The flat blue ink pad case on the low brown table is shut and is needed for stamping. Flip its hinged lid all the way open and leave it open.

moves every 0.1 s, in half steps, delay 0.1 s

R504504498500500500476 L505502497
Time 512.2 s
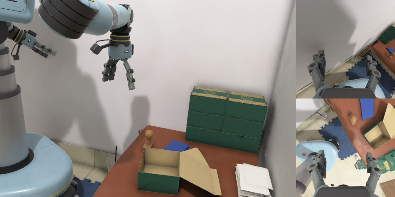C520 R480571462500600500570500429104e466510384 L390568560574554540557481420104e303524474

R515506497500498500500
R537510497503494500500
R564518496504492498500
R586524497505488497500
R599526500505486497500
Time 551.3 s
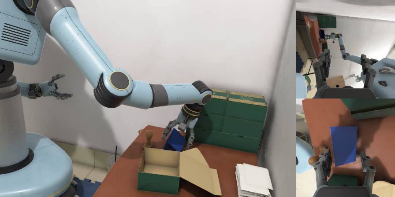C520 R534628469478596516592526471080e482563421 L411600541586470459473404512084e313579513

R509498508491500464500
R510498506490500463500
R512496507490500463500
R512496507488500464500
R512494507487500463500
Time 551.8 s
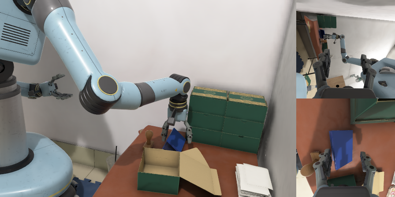C520 R536627471511599507595492471080e474565413 L411600541586470459473404512084e313579513

R510492506488500461500
R509492505490500463500
R509490505490500465500
R514488502492500478500
R520484498
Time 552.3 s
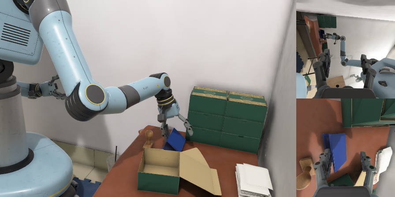C520 R538623473543590498587458473080e465571413 L411600541586470459473404512084e313579513

R524484494
R526484493
R532484490
R535486490
R539490488
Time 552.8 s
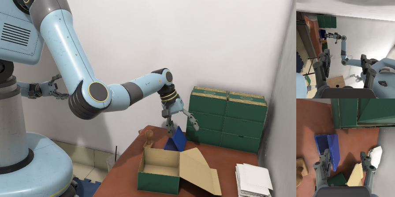C520 R543618472546589496585455474080e469568413 L411600541587470460473404512084e313579513

R542494488500500500485
R542504488500500503500
R540516489502500507472
R536526491504500511500
R531534492504500514500
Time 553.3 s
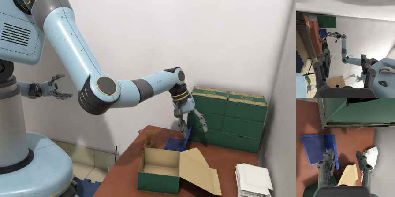C520 R553617469544590497586457474055e475565414 L411600541587470460473404512084e313579513

R526542493504500514500
R524546494504500514500
R519546496504500514500
R518544497504500514500
R514540496504500511500
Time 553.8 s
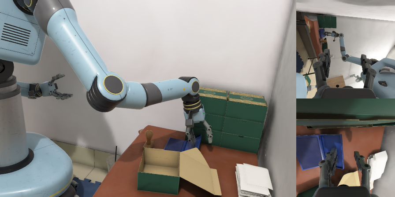C520 R559626467532595500591469472050e479566421 L411600541587470460473404512084e313579513

R508534496504500508500
R506526500
R504520501500502503500
R504514501
hold
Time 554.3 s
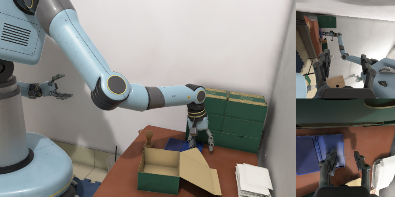C520 R560633466526597503593476471050e480567426 L411600541587470460473404512084e313579513

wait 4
R506508500
hold
hold
R503494500
R502478501
R502452501
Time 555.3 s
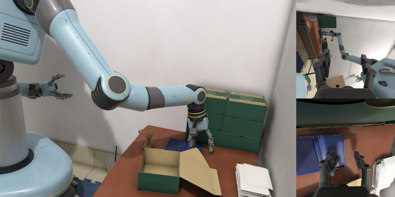C520 R560633466525597502593476471050e480567426 L411601541587470460473404512084e313579513

R500434500500498500510
R487422500
R476422501500500500532
R470432501
R473450501
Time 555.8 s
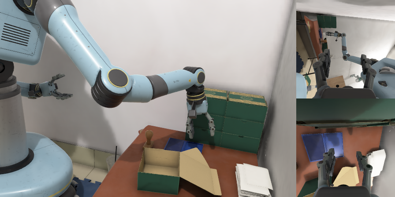C520 R557615467526596502593475471066e482560416 L411600541586470459473405512084e313579513

R483476501
hold
hold
hold
hold
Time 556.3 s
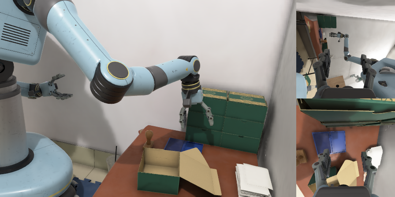C520 R552607467526596502593476471084e483555410 L411600541586470460473404512084e313579513

hold
hold
R507502501
hold
R504504501
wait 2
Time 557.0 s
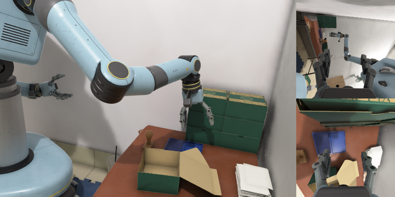C520 R553607467526597503593476471084e483555410 L411600541587470459473404512084e313579513

hold
hold
hold
hold
hold
